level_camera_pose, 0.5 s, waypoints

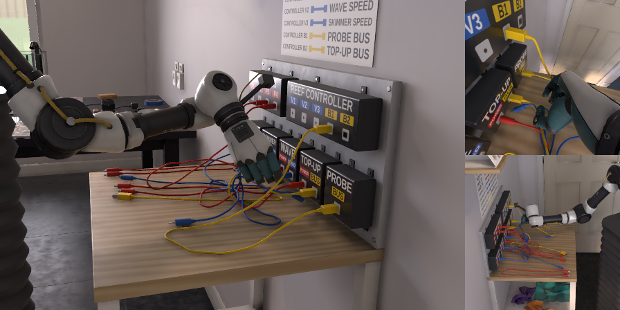R 93 290 882, 47 88 9, 19 0 -98, 10, tips 18 29 106, 18 65 107, 7 44 74, -10 40 66, -21 39 59. Base. Camera 373, 0 26 97, 100 -1 0
R523573470547588509519500402010t500500500i500500500m500500500r500500500l500500500 B500500500

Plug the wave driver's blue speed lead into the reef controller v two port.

R529581471548588505512499401010
